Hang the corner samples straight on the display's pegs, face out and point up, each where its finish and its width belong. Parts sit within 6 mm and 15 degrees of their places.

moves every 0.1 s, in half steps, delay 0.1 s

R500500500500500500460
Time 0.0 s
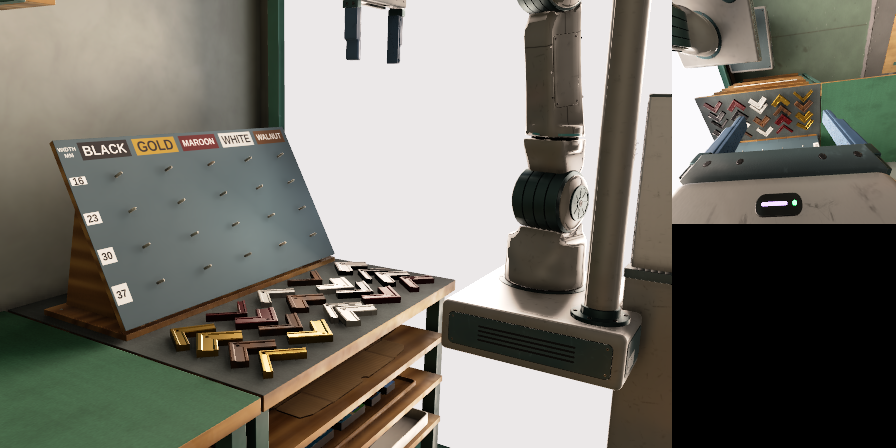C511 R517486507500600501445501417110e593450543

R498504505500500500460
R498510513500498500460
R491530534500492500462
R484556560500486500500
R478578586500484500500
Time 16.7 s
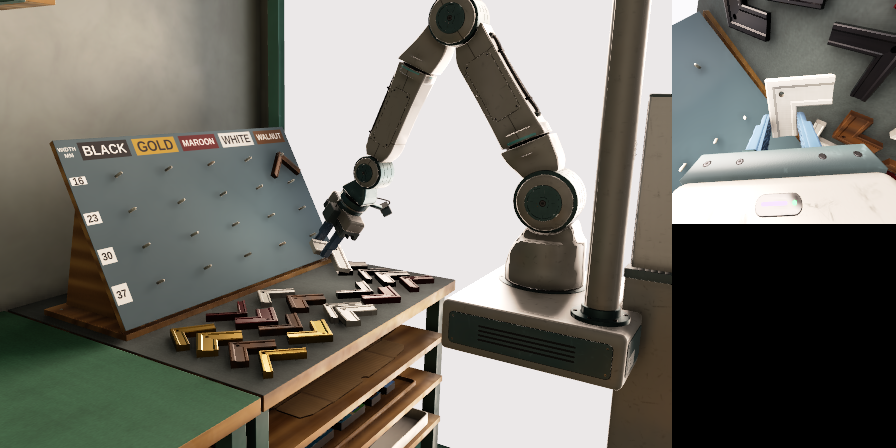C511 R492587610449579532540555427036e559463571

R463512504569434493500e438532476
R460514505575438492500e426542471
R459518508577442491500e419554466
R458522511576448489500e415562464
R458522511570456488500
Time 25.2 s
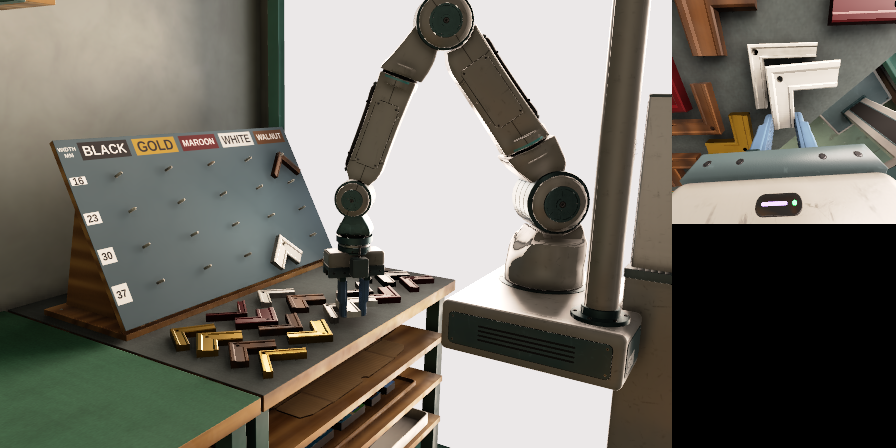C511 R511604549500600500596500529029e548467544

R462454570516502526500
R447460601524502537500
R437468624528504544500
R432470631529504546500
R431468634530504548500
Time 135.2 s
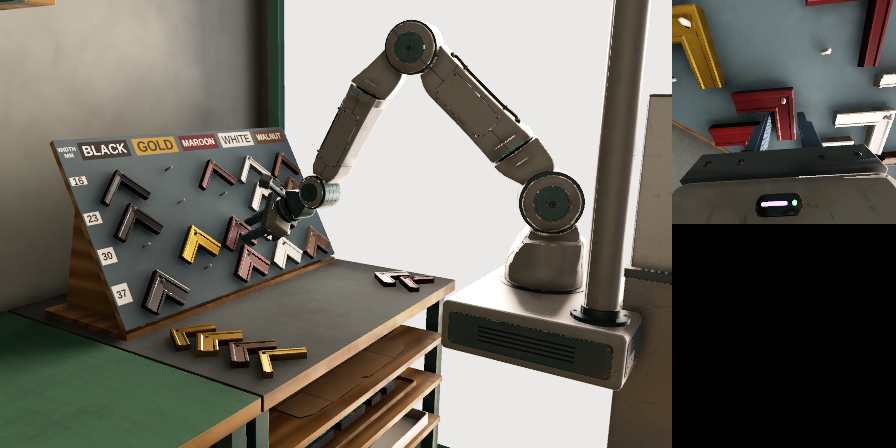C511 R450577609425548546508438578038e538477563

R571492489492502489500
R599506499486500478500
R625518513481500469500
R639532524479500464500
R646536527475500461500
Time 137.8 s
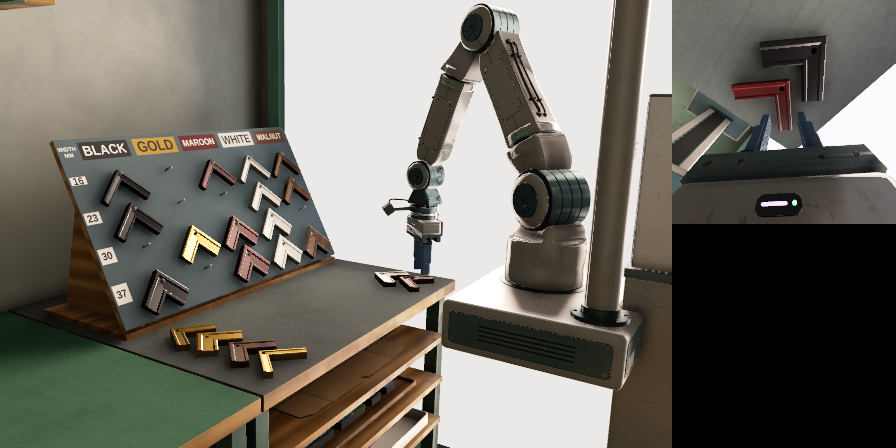C511 R553604623500600501476499597038e579466594

R500530500
R501522502
R500512500
hold
hold
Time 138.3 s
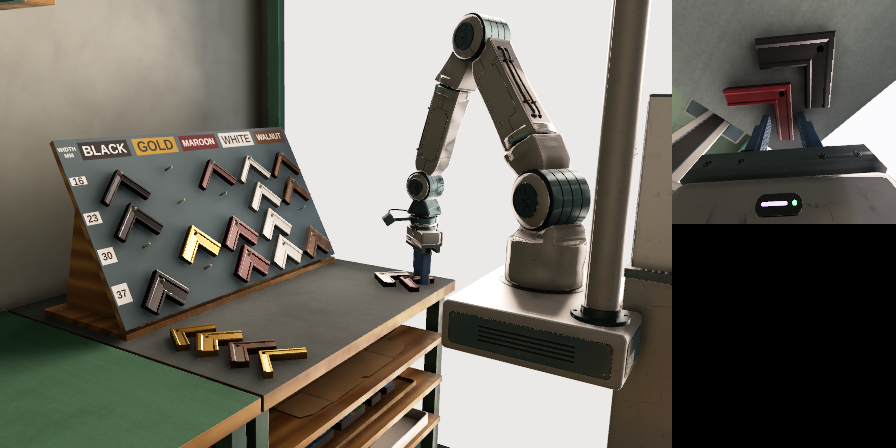C511 R553610623500600500477500597038e576470599

hold
R500500500500500500462
hold
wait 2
R500494500
R500486500
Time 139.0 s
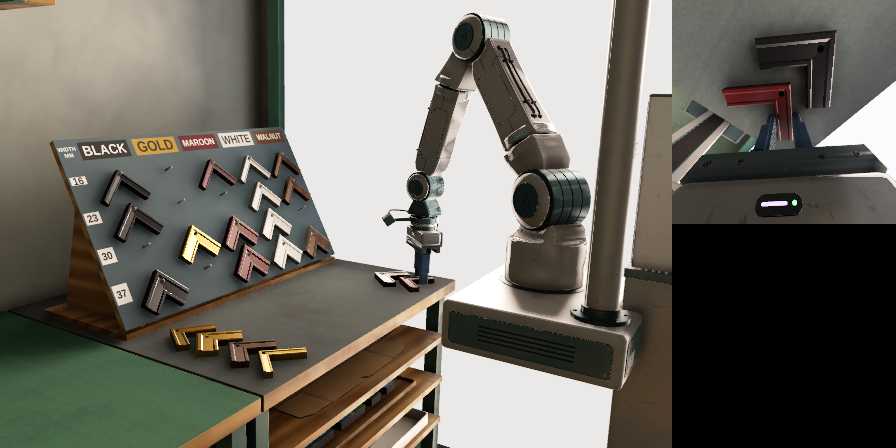C511 R553610623500600500477500597022e576470599

R500474500
R497464499
R481452499503500505500
R455444497508500511500
R419440493513500520500
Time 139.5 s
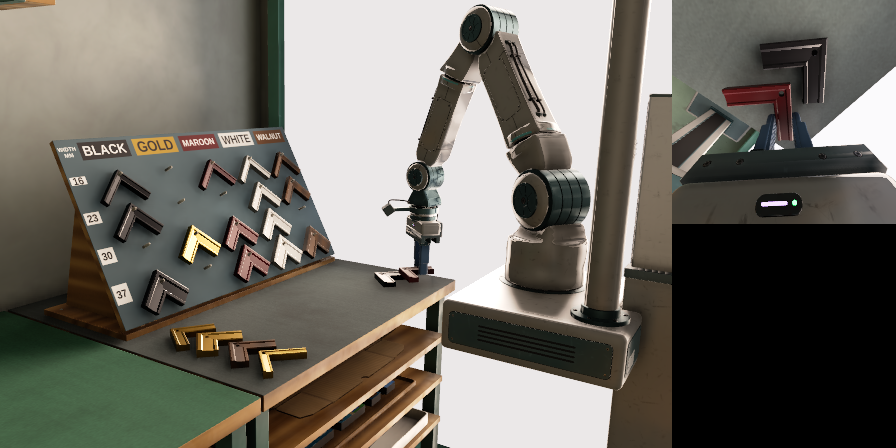C511 R552602622499600501476499597022e580465593

R383440489519500531500
R360442488522500538500
R350442487523500540500
R348442486524500541500
R348442486526500541500
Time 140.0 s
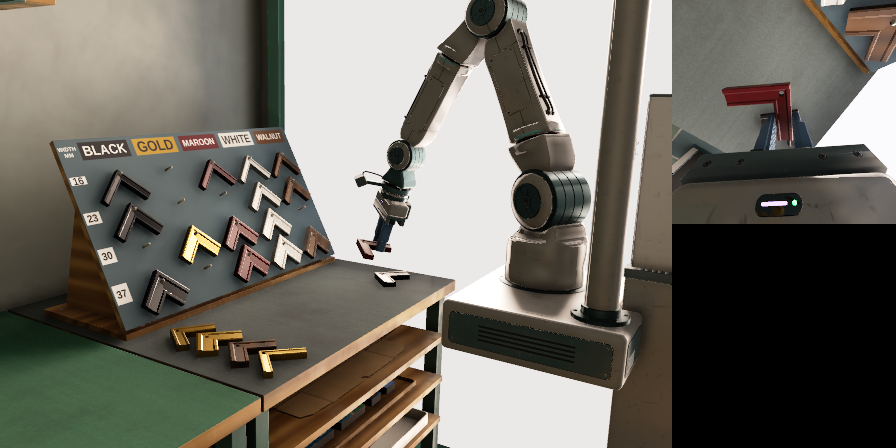C511 R522587620473595517480477595022e578459581

R349440485526500541500
R347438484526500541500e435506442
R349440485524500541500e430514444
R348440486526500541500e428522450
R354444489525500539500e429528461
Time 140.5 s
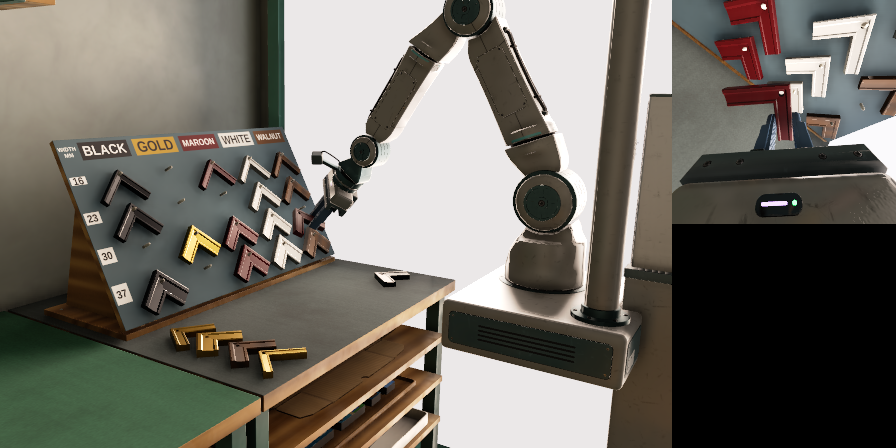C511 R483572616442573535493452588022e564460567

R366450494523500535500
R393464498518500529500
R428480502512502518500
R462494505506500508500
R482502505502500504500
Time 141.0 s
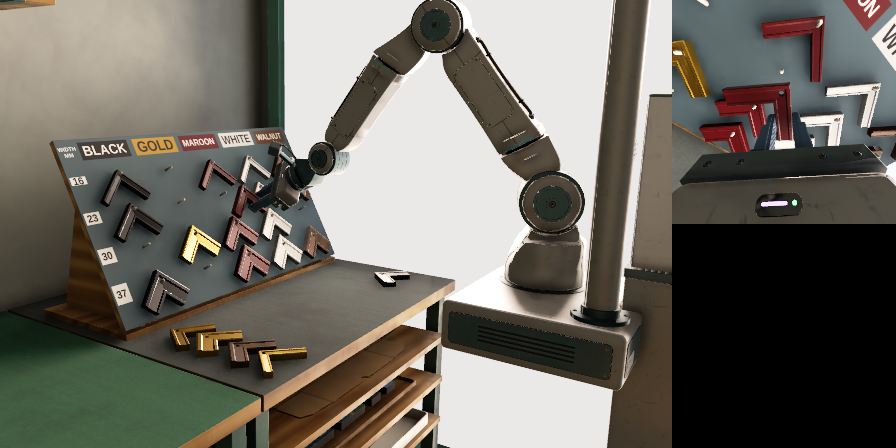C511 R453561614425549546508439578022e549467560

R492504506
R496504505
hold
hold
hold
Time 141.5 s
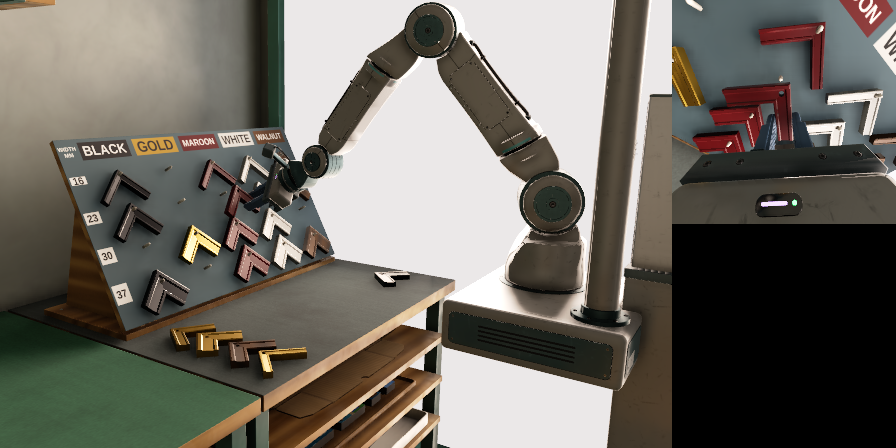C511 R450562615425547546509438578022e547469561

R500500500
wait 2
R495496498
R489492497502498499500
R484492495
R482494496
R483500502
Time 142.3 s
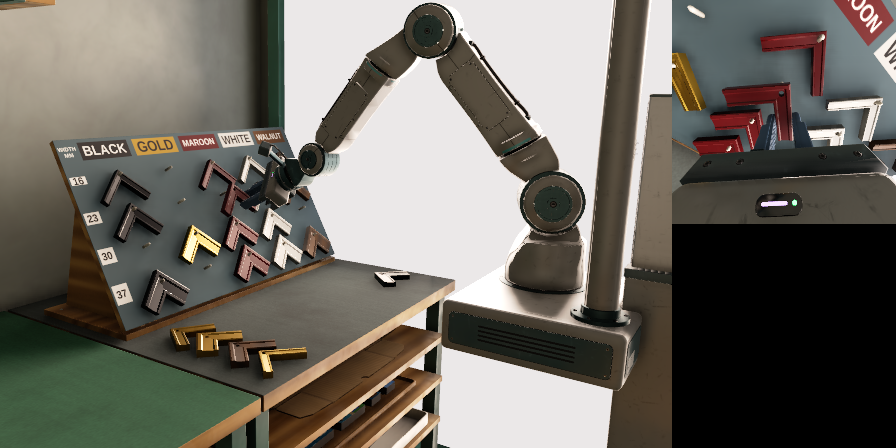C511 R447560614425547546508437578022e546469560

R486506508
R485510510
R485510510
R485508510
R487508509
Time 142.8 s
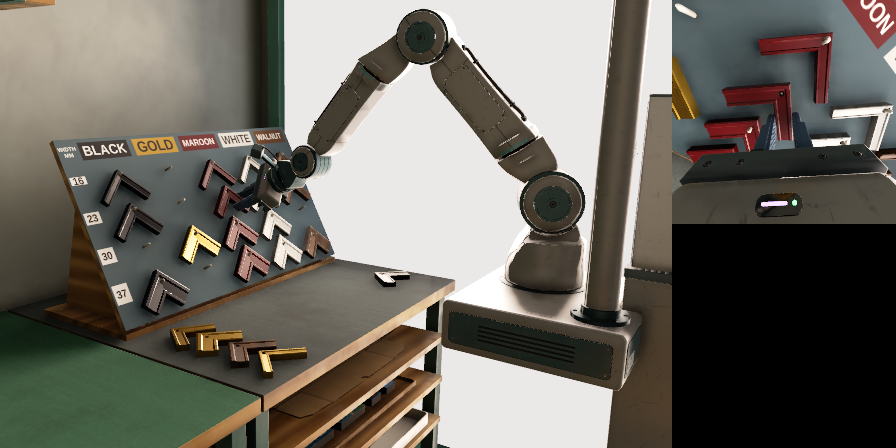C511 R443562616425547546508437578022e543472561

R489506506
R494504501
R498502501
hold
hold
R500500500500500500510
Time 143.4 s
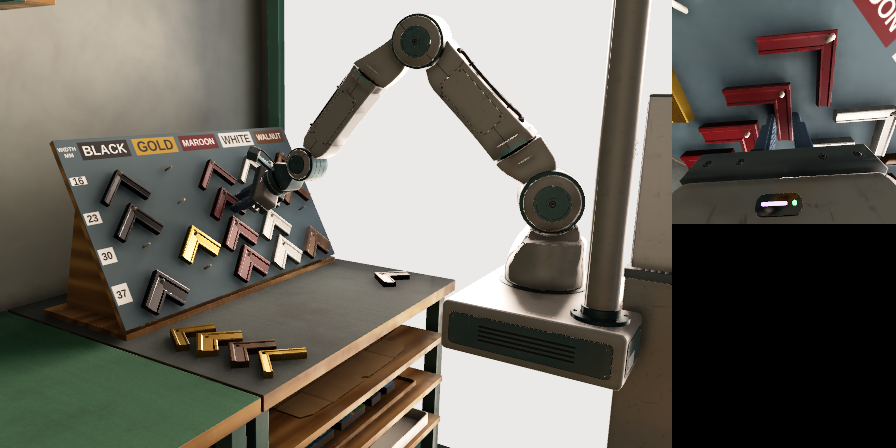C511 R441563617425547546508437578022e541474562

hold
hold
hold
R504496498
R511492494
R518488488
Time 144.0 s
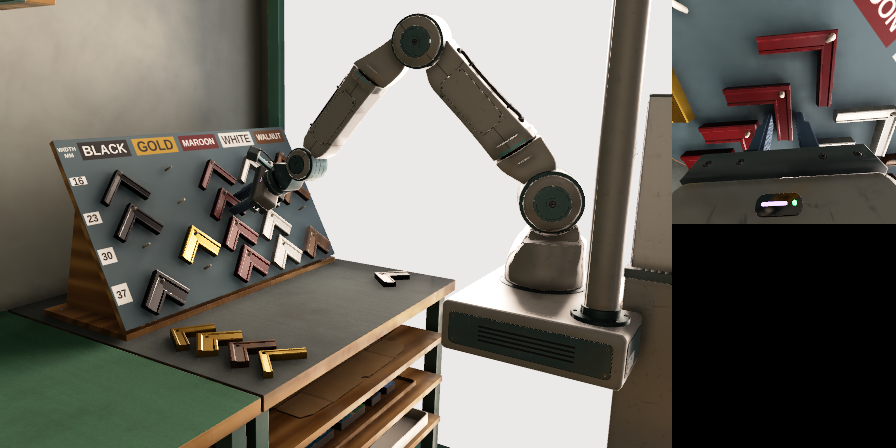C511 R441563617425547546508437578032e541474562

R526486481
R526490464497498495500
R521502441494498485500e516480449
R508520417489498474500
R493540397484498466500
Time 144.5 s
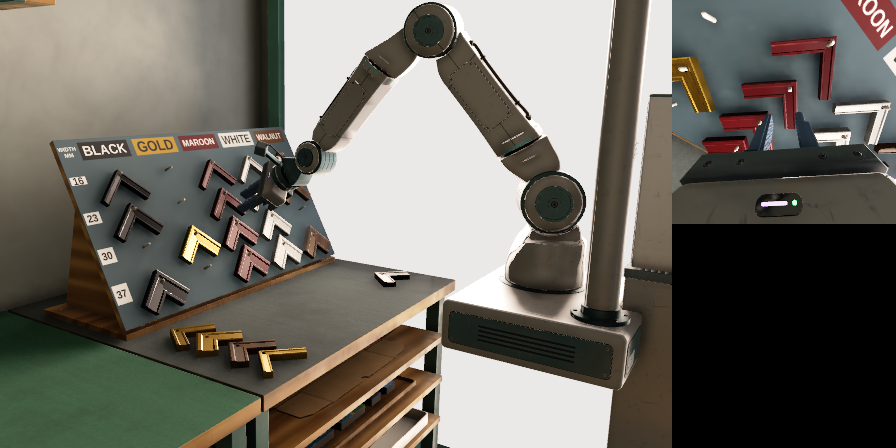C511 R447561609426551544505439579032e546469557

R483552387481496460500
R475560375479494457500
R472560363477494453500
R472564358476494451500
R476566357476492450500
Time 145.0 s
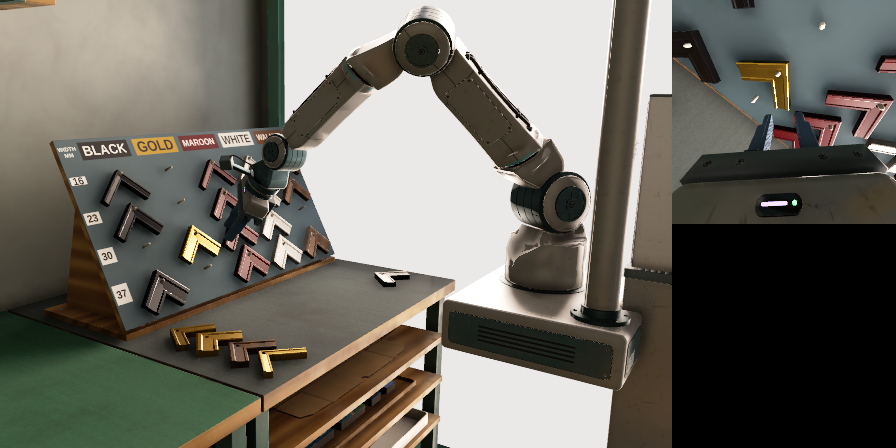C511 R443574580449580531482455588032e537478526

R478572360474492451500
R479572362474492451500
R481572370476494454500
R485566386477494460500
R491550423481496474500
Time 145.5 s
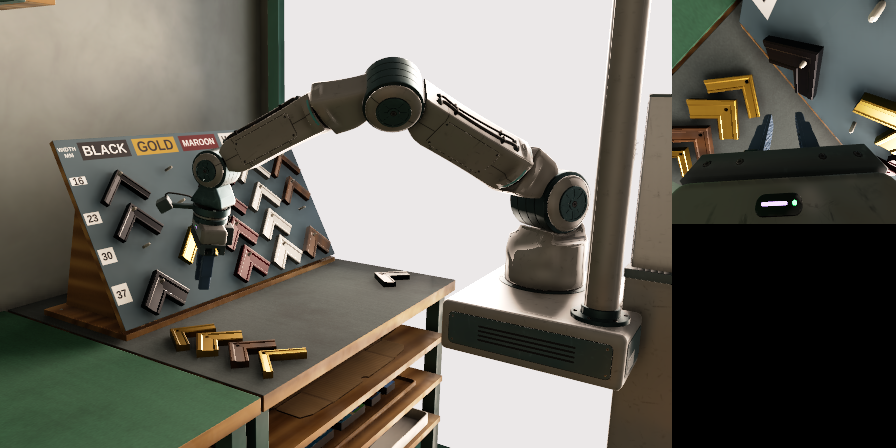C511 R437592544487599509464487592032e523501516

R495534460488498486500
R499518485494498494500
R500510496
hold
R501502502
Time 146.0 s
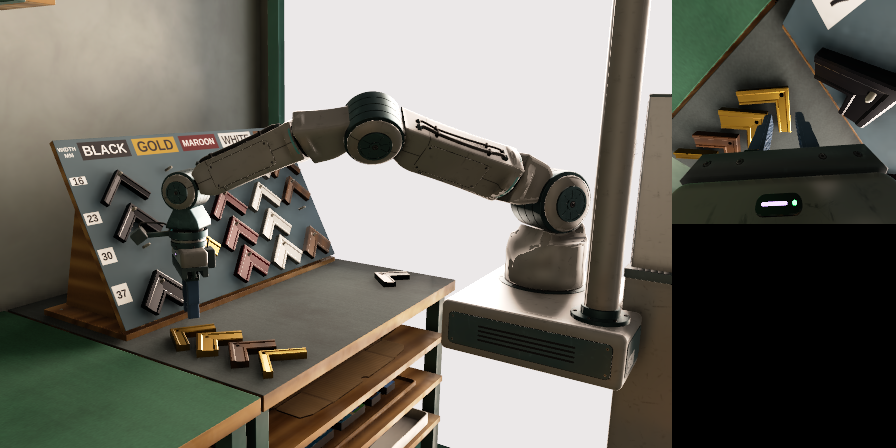C511 R436600532501600501461500592032e517512519

hold
hold
hold
R508502502
R517504507
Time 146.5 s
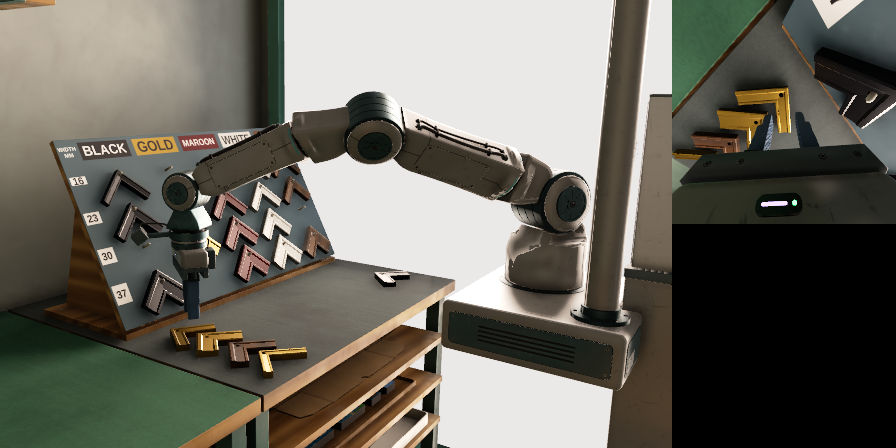C511 R436601533501600500461500592032e517512519

R527510508
R531516511
R525524509498502501500
R517526507
R511526503
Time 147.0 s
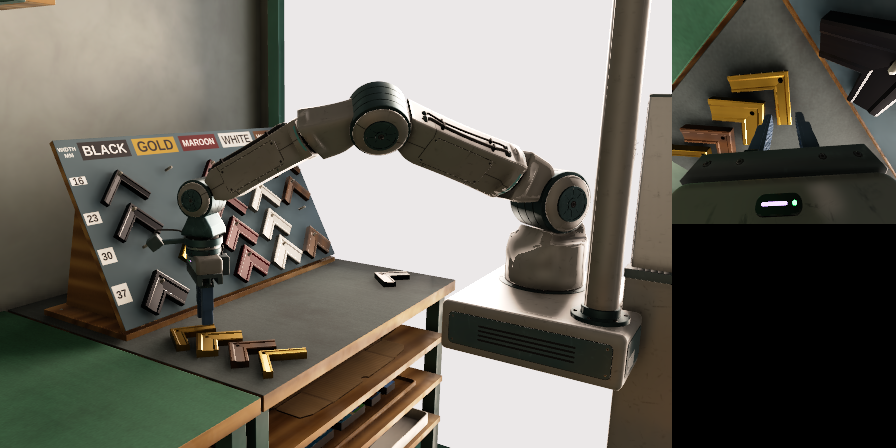C511 R442605535500600500461500592032e519508517

R505526502
R500518500
R498510501
hold
hold
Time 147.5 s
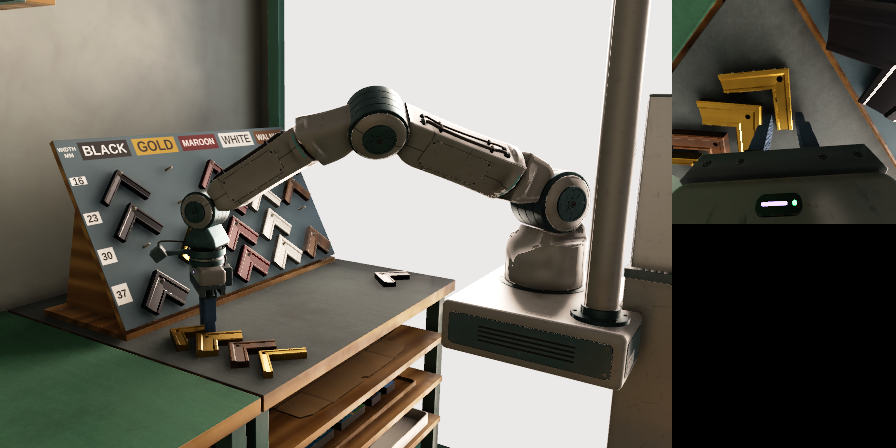C511 R443609535500600500461500592032e518510517

hold
R500500500500500500468
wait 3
R503496501
R503488501
R500474500e507490492
